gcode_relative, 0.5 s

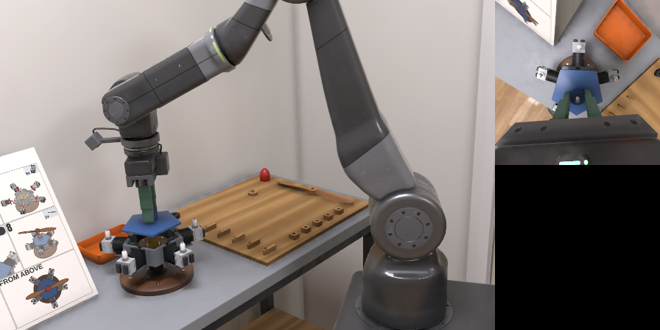R 527 22 957, -1 0 -100, 32 -95 0, 27. Base. Camera -26 988 1424, 32 -89 -33, -94 -32 -6

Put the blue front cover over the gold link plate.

G91 G1 X0.5 Y0.7 Z-24.5 A0.0 B0.0 C0.0 S0.8
